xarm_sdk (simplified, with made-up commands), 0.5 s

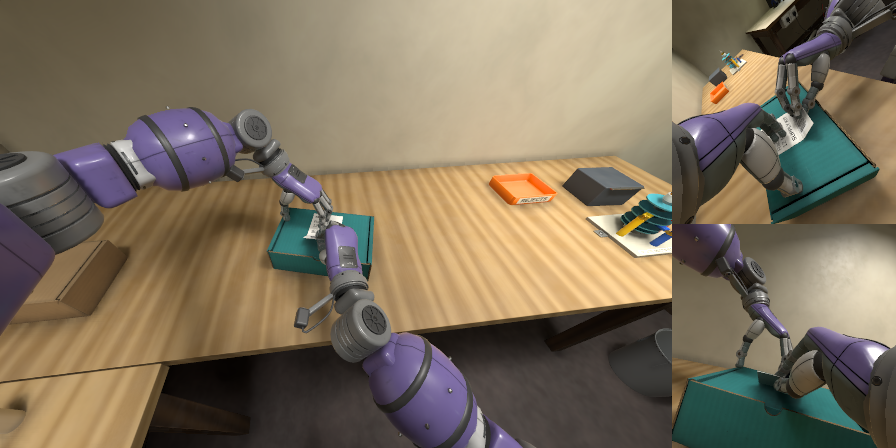R 486 31 96, 73 35 -59, 67 -15 73, 0, tips 15 38 125, 21 50 125, 4 51 126, -13 50 122. L 547 77 91, 1 7 -100, 15 99 7, 71, tips 15 -4 124, 21 -89 125, 4 -90 125, -13 -90 121. Base. Head 0 46. Camera 160 0 476, 69 0 -72, 0 -100 0
right.set_servo_cartesian([485.6, 31.4, 96.0, 128.9, -20.1, 100.4])
right.set_gripper_position(0)
right.move_thumb(15.3, 37.8, 124.6)
right.move_index(21.0, 50.2, 125.4)
right.move_middle(3.6, 51.4, 125.7)
right.move_ring(-13.2, 50.0, 122.4)
left.set_servo_cartesian([547.3, 76.8, 91.2, 175.9, 0.1, 171.5])
left.set_gripper_position(625)
left.move_thumb(14.9, -3.9, 124.5)
left.move_index(21.1, -89.3, 125.3)
left.move_middle(3.9, -89.7, 125.0)
left.move_ring(-12.7, -89.5, 121.5)
base.move(0.0, 0.0, 0.0)
head.move(-0.1, 46.1)

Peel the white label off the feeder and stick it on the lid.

right.set_servo_cartesian([494.4, 29.2, 101.0, 129.0, -20.2, 100.2])
right.set_gripper_position(262)
right.move_thumb(15.0, 19.3, 123.4)
right.move_index(21.0, 69.0, 125.2)
right.move_middle(3.6, 68.0, 124.8)
right.move_ring(-12.1, 64.6, 121.3)
left.set_servo_cartesian([548.3, 80.9, 78.5, 173.7, -0.2, 171.6])
left.set_gripper_position(624)
left.move_thumb(14.9, -4.8, 124.5)
left.move_index(21.0, -89.7, 125.3)
left.move_middle(4.0, -88.7, 125.7)
left.move_ring(-12.7, -88.8, 121.5)
base.move(0.1, -0.1, 0.0)
head.move(0.0, 46.1)
